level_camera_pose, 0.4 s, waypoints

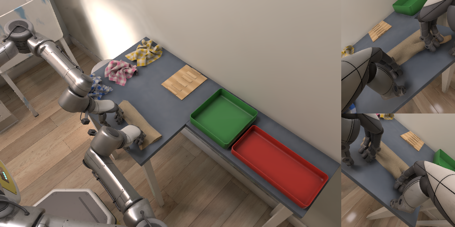R -229 947 501, -10 100 -1, 59 6 81, 27, tips 15 29 135, 25 72 136, 6 73 136, -11 73 131. L -316 947 604, -1 99 -10, -83 -7 -56, 28, tips 15 -29 134, 25 -73 136, 7 -73 135, -11 -73 131. Base. Camera 968, -6 83 56, 100 7 0
R443737375490600499559506581027t500500500i500500500m500500500r500500500 L421737401499599490417493444028t500500500i500500500m500500500r500500500 B500500500

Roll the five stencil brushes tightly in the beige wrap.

R441737374490600499559507581027 L420737400
